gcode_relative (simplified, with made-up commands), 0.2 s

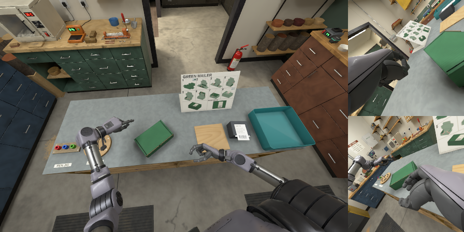R 256 -174 155, 2 94 -33, 99 -7 -13, 30, tips 15 24 124, 22 69 125, 5 70 125, -11 40 67, -27 38 60. L 622 119 140, 25 -34 -91, -21 90 -39, 0, tips 32 -78 95, 26 -110 122, 5 -40 64, -11 -37 59, -27 -36 55. Base. Camera 217 -30 838, 41 -21 -89, -46 -89 0

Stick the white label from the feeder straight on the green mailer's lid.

T1 G91 G1 X0.0 Y0.0 Z0.0 A0.0 B0.0 C0.0 S30.4
T2 G91 G1 X-0.3 Y0.0 Z-0.3
M100 (base) -48.3 25.9 -2.7
